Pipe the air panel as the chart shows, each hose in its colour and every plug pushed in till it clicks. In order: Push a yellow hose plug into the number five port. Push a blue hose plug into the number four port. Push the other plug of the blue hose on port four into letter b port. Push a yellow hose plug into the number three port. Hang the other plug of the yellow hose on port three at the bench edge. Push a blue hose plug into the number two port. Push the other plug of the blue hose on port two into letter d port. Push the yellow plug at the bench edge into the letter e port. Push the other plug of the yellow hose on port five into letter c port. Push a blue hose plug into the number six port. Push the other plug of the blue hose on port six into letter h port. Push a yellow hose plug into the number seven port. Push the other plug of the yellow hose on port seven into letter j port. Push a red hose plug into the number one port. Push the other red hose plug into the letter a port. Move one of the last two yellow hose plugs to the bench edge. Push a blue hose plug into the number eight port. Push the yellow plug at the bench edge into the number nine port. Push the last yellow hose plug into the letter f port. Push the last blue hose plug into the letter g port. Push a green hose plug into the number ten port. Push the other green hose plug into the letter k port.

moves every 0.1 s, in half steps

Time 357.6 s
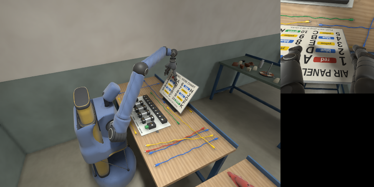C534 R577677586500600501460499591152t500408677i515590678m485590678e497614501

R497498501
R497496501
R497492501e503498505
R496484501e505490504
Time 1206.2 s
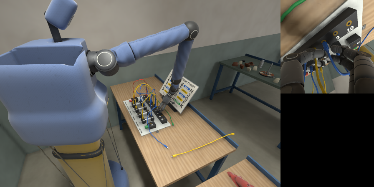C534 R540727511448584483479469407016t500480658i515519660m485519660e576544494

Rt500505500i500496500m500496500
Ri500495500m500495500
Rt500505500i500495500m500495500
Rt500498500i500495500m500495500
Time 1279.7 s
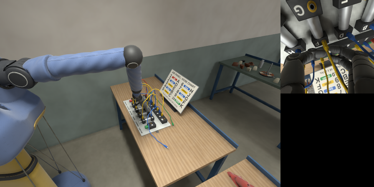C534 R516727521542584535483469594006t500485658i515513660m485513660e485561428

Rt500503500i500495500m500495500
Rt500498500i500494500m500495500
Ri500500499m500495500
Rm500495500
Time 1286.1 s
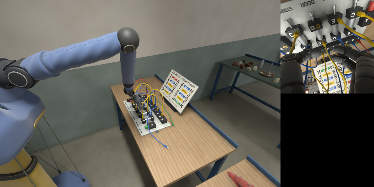C534 R498707514542584536483468593029t500473659i515525660m485525660e481540428

R440418477
R442418478491500507500
R447420482476502516500
R453420487466504523500e475440509
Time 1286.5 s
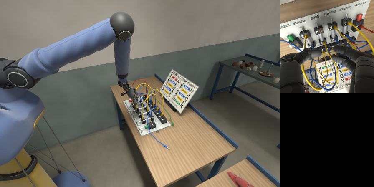C534 R487691509536589527486477596029t500474659i515525660m485525660e476524426

R458422487461504525500i500499500e474448520
R462428486462504523500
R464436487468504519500
R470446489479504513500
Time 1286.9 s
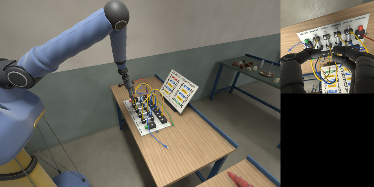C534 R479678506523597505490497599029t500474659i515525660m485525660e471514429

R478460491
R486474492
R492488494
hold
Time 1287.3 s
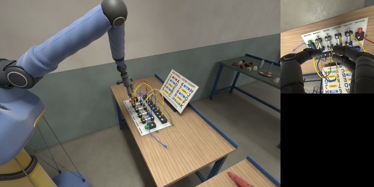C534 R476674505521598503490499600029t500473659i515525660m485525660e469510428

hold
hold
hold
R500496478499498502500
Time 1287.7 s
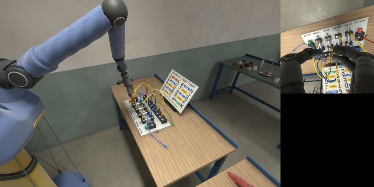C534 R476674505521598502490500600029t500474659i515525660m485525660e469510429

R505496457497492501500
R514498432496482500500
R521500415495472502500e483466469
R531506400491458505500e481462464
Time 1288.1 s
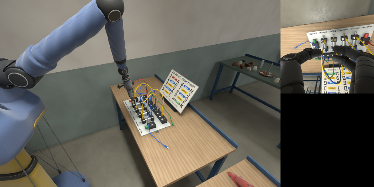C534 R480675491520598502475503597029t500474659i515525660m485525660e466504423

R544510391489448506500e480468465
R550516391489440506500e485478470
R553518396489436506500e489484480
R557522402489432506500
